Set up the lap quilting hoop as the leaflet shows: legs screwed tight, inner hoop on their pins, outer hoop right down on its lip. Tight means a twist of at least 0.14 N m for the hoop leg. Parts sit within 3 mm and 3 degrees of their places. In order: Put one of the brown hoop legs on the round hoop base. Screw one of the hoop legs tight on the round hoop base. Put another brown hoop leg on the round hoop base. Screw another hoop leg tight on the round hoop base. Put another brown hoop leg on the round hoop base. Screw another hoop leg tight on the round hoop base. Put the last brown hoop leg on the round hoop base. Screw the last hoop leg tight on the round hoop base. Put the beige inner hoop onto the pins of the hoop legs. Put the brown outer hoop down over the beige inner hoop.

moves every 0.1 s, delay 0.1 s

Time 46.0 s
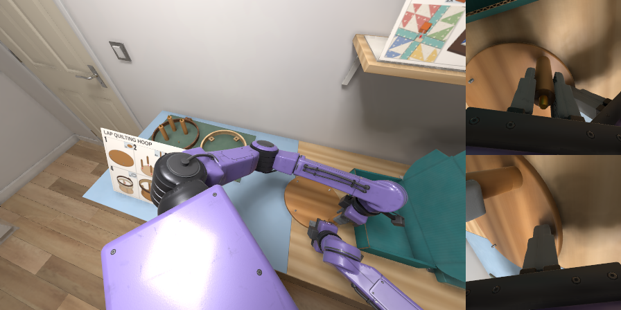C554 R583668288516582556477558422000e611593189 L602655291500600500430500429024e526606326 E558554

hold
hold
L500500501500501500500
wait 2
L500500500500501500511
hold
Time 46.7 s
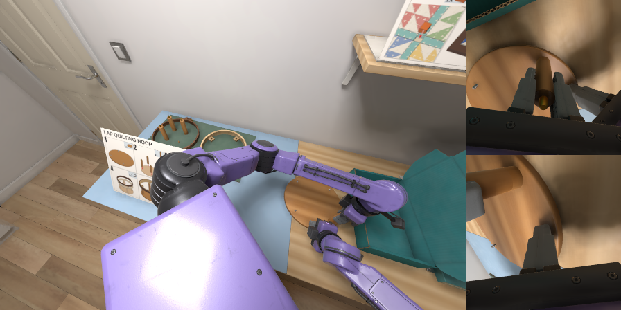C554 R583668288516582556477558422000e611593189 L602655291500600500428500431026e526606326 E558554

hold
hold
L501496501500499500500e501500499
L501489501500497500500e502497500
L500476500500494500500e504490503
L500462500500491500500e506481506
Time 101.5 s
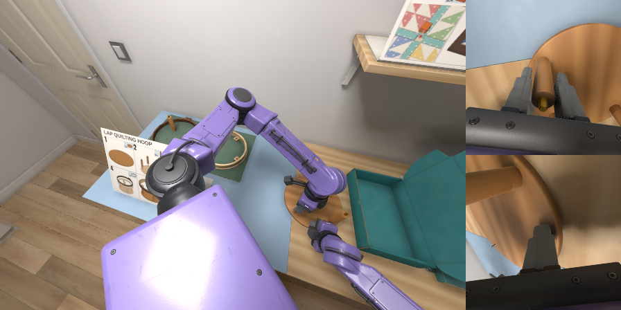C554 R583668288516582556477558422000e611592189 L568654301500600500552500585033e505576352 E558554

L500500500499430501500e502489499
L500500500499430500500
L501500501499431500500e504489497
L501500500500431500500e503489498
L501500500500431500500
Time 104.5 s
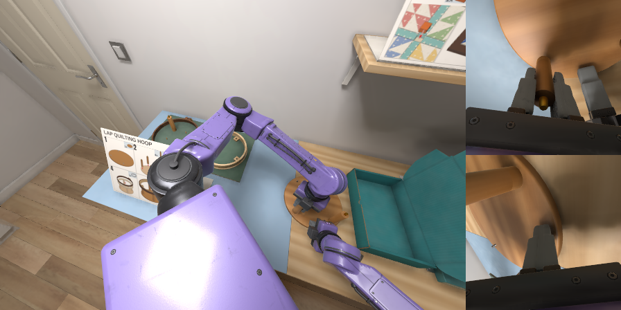C554 R582668288516582556477558422000e611592189 L567654301500600500568500426024e503584352 E558554

L501500501500571499500e495513500
L501500501500571499500
L501500501500572500500e497511499
L501500501500568500500
L501500501500549500500
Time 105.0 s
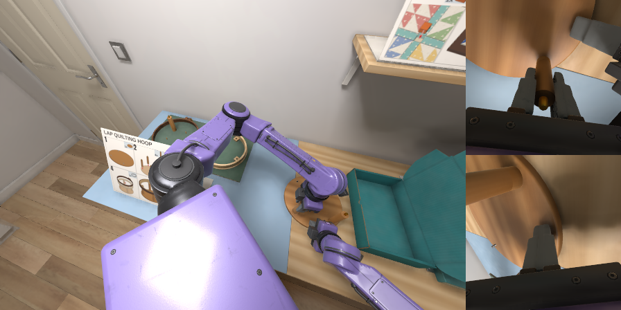C554 R582668288516582556477558422000e611592189 L567654301500600500463500407024e502589352 E558554

L501500500500527500500
hold
hold
hold
hold
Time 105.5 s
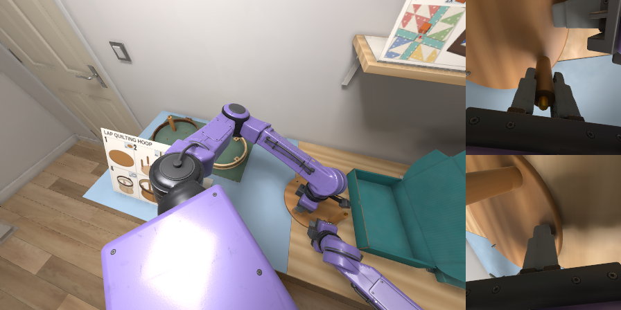C554 R583668288516582556477558422000e611592189 L568654301500600500443500418024e502589352 E558554

L501500500500492500510
L501500500500482500509e499500501
L500500500500464500500
L500500501500448500500e500496501
L500500501500438500500
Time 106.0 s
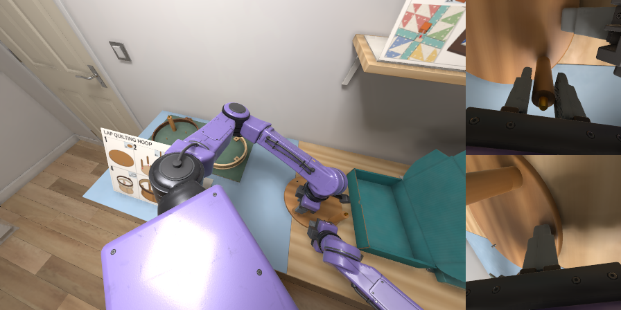C554 R582668288516582556477558422000e611592189 L568654301500600500473500404033e502588352 E558554

L500500500500433500500e501493501
L500501500500431500500
L501500500500431500500
L501500500500431500500e503491500
L501500500500431500500
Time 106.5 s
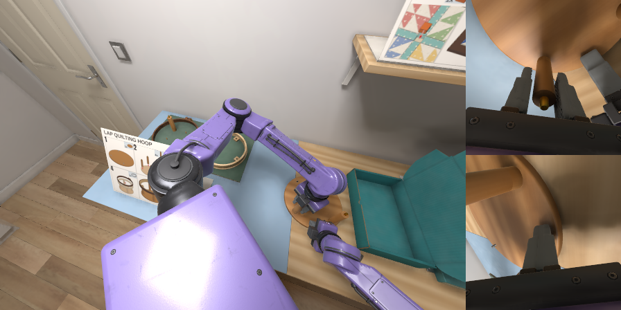C554 R583668288516582556477558422000e611592189 L568654301500600500556500417033e503585352 E558554

L500501500500430500500e502493500
L501500501500430500500
L500500500500430500500e504490499
L501500501500431500500
L500500500500431500500e502490500
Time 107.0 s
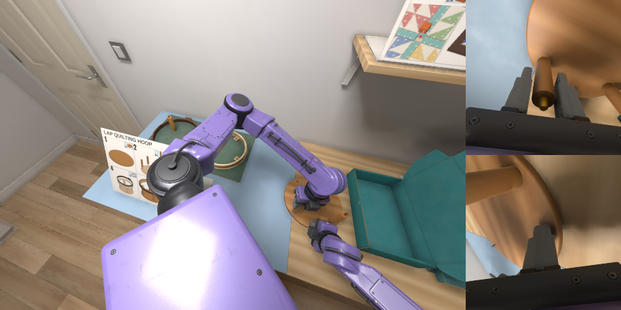C554 R583668288516582556477558422000e611592189 L568654301500600500600500503033e504581352 E558554

L501500501500431500500
L501500500499430500500e504490498
L501500500500430500500
L500500500500431500500e503490499
L500500500500431500500
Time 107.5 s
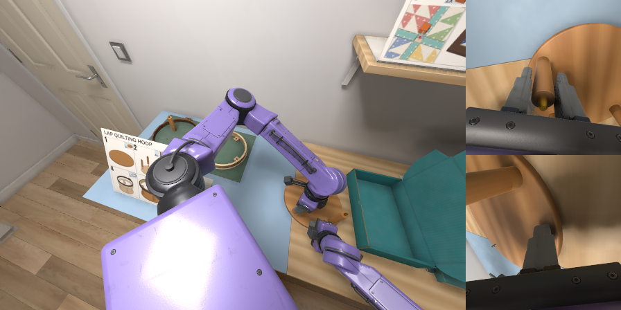C554 R583668288516582556477558422000e611592189 L568654301500600500543500590033e505575352 E558554

L500501500499431500500e502490499
L501500500499431500500
L501500501499431500500e504489497
L501500501500430500500e503490498
L501500500500430500500
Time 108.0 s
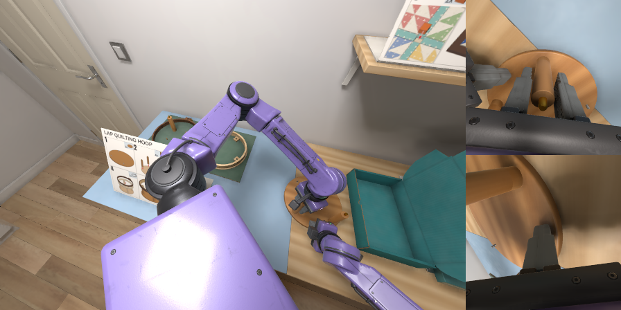C554 R583668288516582556477558422000e611592189 L568654301500600500457500590033e506571351 E558554

L500500500500432500500e505488496
L500500500500441500500
L500500501499455500467
L501500500499482500500
L500501501500510500500e500504500
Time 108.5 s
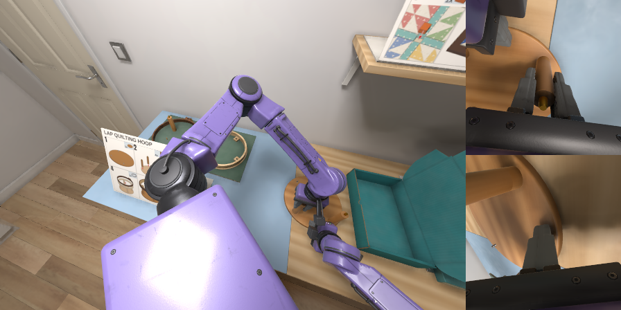C554 R582668289516582556477558422000e611592189 L568654301500600500404500529024e508566350 E558554

L500501501500537500500
L500501501500556500500e495513504
L500501501500566500500e495514504
L500501501500570500500e496516503
L500501501500571500500
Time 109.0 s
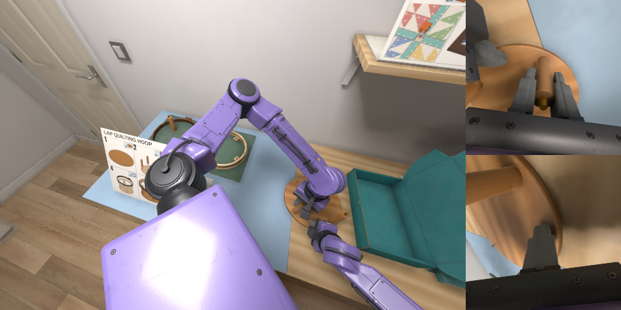C554 R582668288516582556477558422000e611592189 L567654301500600500446500584024e506570351 E558554

L500500501500571500500e497516502
L500500501500571500500
L500500501500572500500e497515501
L500500501500572500500
L500500501500571500500e497512501
